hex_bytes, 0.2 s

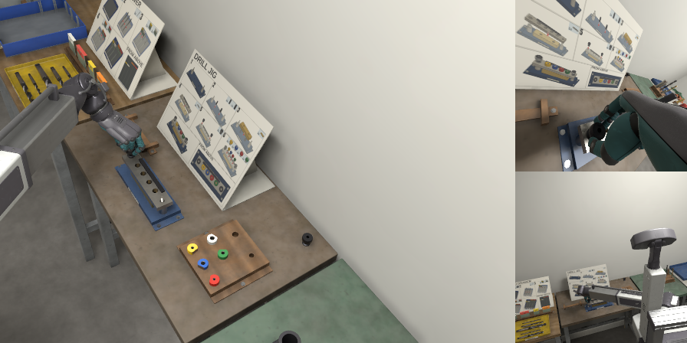R -289 997 1007, -1 100 1, 97 1 -24, 22, tips 16 28 122, 24 65 123, 6 65 121, -8 29 64, -17 31 56. Base. Camera 1093, 6 72 69, 100 -9 0

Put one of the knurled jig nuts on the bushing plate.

7FF8088017FE7F1D85EB67F18067F880080080080380F80A800800800800800800800800800
